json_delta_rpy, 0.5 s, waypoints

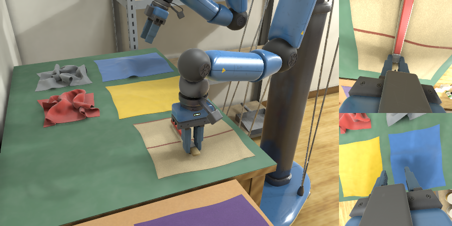R 413 -234 949, 47 0 -88, 0 -100 0, 50. L 473 323 824, 0 0 -100, -100 4 0, 20. Base. Camera 762 927 1312, -30 -81 -50, -93 36 -2

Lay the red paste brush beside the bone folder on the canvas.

{"right": {"position": {"x": 0.4, "y": 0.2, "z": -0.1}, "rotation": {"roll": 0.4, "pitch": 0.2, "yaw": 0.0}}, "left": {"position": {"x": 0.2, "y": 0.0, "z": -0.5}, "rotation": {"roll": -0.1, "pitch": 0.0, "yaw": 0.0}, "grip": 0.39}, "base": {"forward": 0.1, "left": 0.0, "turn_left": 0.0}}
